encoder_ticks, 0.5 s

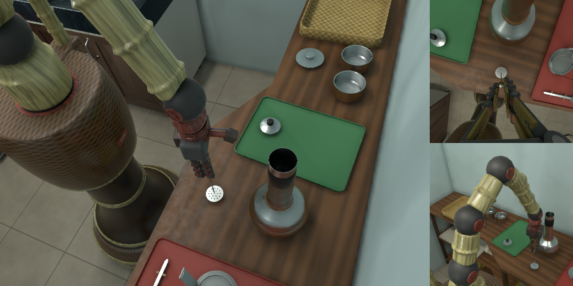R joints 9 21 24 107 0 28 160, 528 -80 174, 0 0 -100, 20 -98 0, 11. Torso joints 350. Base. Camera 766 -427 930, -27 47 -84, 94 31 -13
2152,2283,2323,3264,2043,2368,3868,11,350,0,0,2048

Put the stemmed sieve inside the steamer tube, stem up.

2147,2233,2258,3229,2043,2521,3861,8,350,0,0,2048
